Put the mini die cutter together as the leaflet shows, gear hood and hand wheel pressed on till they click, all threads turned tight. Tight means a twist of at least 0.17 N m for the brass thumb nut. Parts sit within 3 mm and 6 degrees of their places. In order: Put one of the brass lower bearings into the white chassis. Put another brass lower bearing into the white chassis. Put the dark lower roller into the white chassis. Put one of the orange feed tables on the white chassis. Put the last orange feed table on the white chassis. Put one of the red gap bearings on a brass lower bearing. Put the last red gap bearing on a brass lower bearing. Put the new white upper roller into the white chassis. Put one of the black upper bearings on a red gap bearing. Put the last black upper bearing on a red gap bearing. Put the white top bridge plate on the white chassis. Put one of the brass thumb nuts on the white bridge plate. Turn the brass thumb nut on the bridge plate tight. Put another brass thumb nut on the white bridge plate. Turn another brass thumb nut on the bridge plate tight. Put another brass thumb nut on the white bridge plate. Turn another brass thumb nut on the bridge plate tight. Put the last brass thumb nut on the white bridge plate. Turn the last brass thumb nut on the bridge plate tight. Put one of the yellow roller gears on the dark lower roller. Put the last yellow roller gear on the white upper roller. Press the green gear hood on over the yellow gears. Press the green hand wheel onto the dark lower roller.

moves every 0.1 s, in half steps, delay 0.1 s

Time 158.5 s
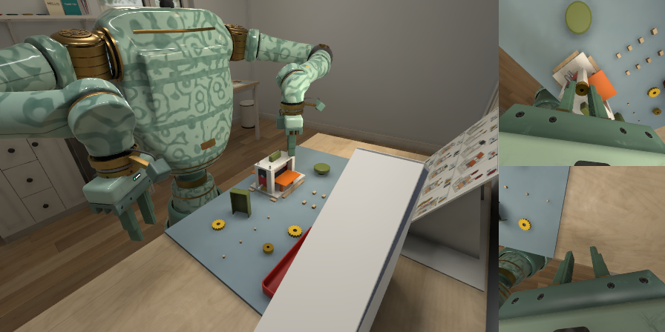C529 R447575329500600500478500402031e375512324 L527585419498600500494500400023e563523482

L500500500500600500500
L500500500500612500500
L500500500500614500500
L500500500500614500500e495522504
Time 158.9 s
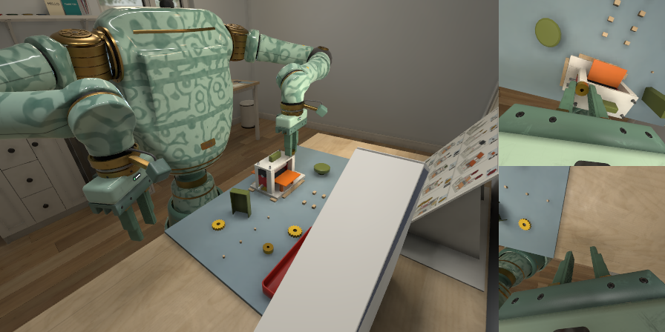C529 R447575329500600500478500402031e375512324 L527585419498600500431499428023e563524482

L500500500500614500500
L498500499500614500500
L498500499500614500500
L498500499500614500500
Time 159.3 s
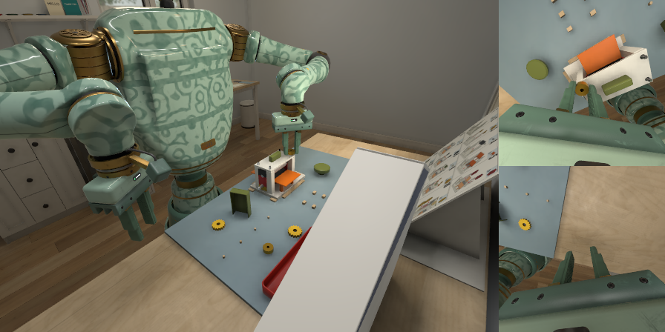C529 R447575329500600500478500402031e375512324 L528585419499600500400499501023e562528483

L498500499500614500500e493520503
L498500499500614500500
L498500499500614500500
L498500499500614500500
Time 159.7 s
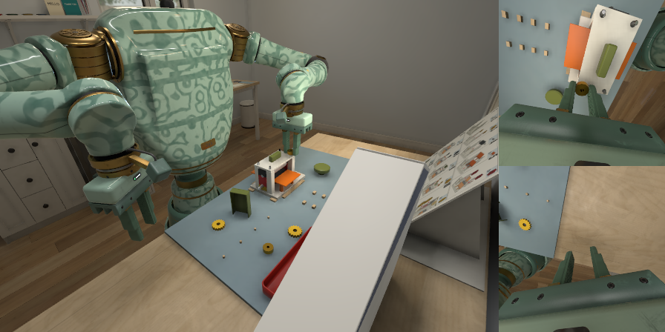C529 R447575329500600500478500402031e375512324 L528585419499600500433499574023e561532483

L497500500500614500500e492522501
L497500500500614500500
L497500500500614500500
L497500500500614500500e489522502
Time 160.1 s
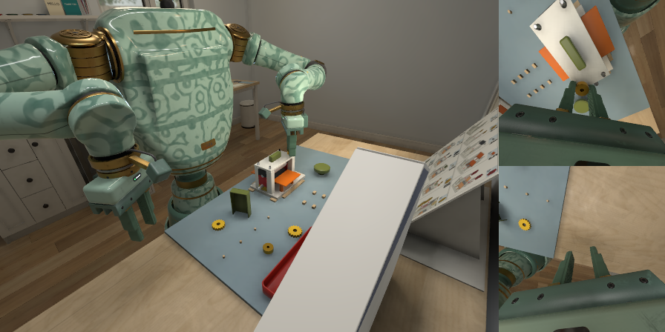C529 R447575329500600500478500402031e375512324 L528585419500600500508500600023e559535484

L497500500500614500500
L497500500500614500500
L497500500500614500500e488522499
L497500500500614500500
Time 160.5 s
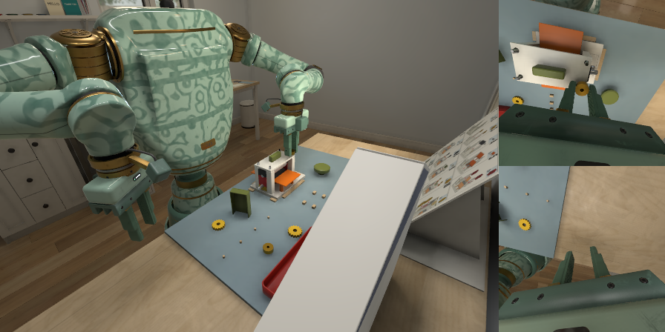C529 R447575329500600500478500402031e375512324 L528585419500600499579501562023e557539485

L497500500500614500500
L497500500500614500500e486524500
L497500500500614500500
L497500500500614500500
